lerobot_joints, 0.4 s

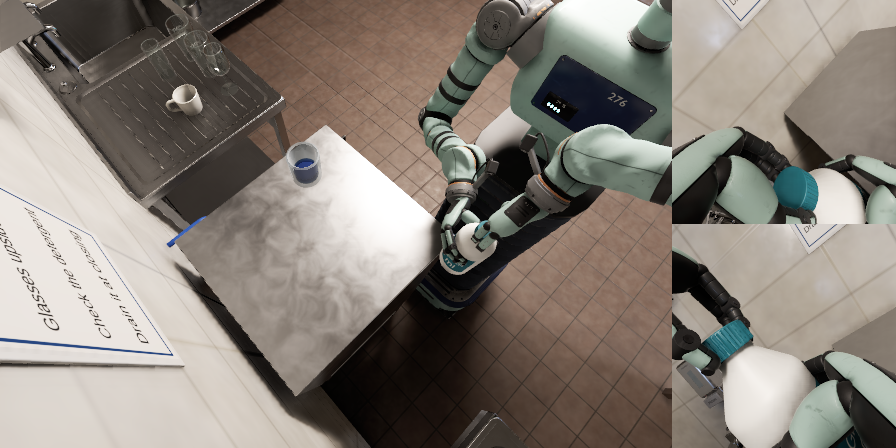R joints 12 12 -35 126 16 -51 114, 408 41 1217, 26 96 -12, 96 -26 1, 63, tips 12 -8 103, 19 68 106, 3 66 107. L joints 123 51 -99 122 -124 76 -101, 405 34 1294, 1 -5 -100, -100 6 -1, 31, tips 13 -12 105, 17 -57 106, 3 -55 105. Torso joints 440. Camera 738 34 1891, -23 -31 -92, -73 68 -4
{"right_j1.pos": 12.5, "right_j2.pos": 12.3, "right_j3.pos": -35.0, "right_j4.pos": 126.2, "right_j5.pos": 16.3, "right_j6.pos": -51.0, "right_j7.pos": 113.5, "right_grip.pos": 78, "right_thumb_x.pos": 11.7, "right_thumb_y.pos": -7.7, "right_thumb_z.pos": 102.9, "right_index_x.pos": 18.7, "right_index_y.pos": 68.4, "right_index_z.pos": 105.6, "right_middle_x.pos": 3.4, "right_middle_y.pos": 66.3, "right_middle_z.pos": 107.3, "left_j1.pos": 122.6, "left_j2.pos": 50.9, "left_j3.pos": -98.9, "left_j4.pos": 122.3, "left_j5.pos": -123.6, "left_j6.pos": 76.3, "left_j7.pos": -101.5, "left_grip.pos": 39, "left_thumb_x.pos": 12.8, "left_thumb_y.pos": -12.0, "left_thumb_z.pos": 104.7, "left_index_x.pos": 17.4, "left_index_y.pos": -57.2, "left_index_z.pos": 105.7, "left_middle_x.pos": 3.2, "left_middle_y.pos": -54.8, "left_middle_z.pos": 105.0, "t1.pos": 440.0}

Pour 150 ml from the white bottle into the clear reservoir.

{"right_j1.pos": 12.6, "right_j2.pos": 12.5, "right_j3.pos": -34.9, "right_j4.pos": 126.4, "right_j5.pos": 16.7, "right_j6.pos": -51.4, "right_j7.pos": 113.6, "right_grip.pos": 60, "right_thumb_x.pos": 11.6, "right_thumb_y.pos": -0.1, "right_thumb_z.pos": 103.8, "right_index_x.pos": 17.3, "right_index_y.pos": 44.4, "right_index_z.pos": 100.5, "right_middle_x.pos": 4.2, "right_middle_y.pos": 52.5, "right_middle_z.pos": 103.2, "left_j1.pos": 126.0, "left_j2.pos": 43.7, "left_j3.pos": -100.3, "left_j4.pos": 117.5, "left_j5.pos": -121.5, "left_j6.pos": 89.7, "left_j7.pos": -88.7, "left_grip.pos": 20, "left_thumb_x.pos": 14.2, "left_thumb_y.pos": -37.0, "left_thumb_z.pos": 99.1, "left_index_x.pos": 17.0, "left_index_y.pos": -39.1, "left_index_z.pos": 100.2, "left_middle_x.pos": 3.5, "left_middle_y.pos": -47.3, "left_middle_z.pos": 102.3, "t1.pos": 440.1}
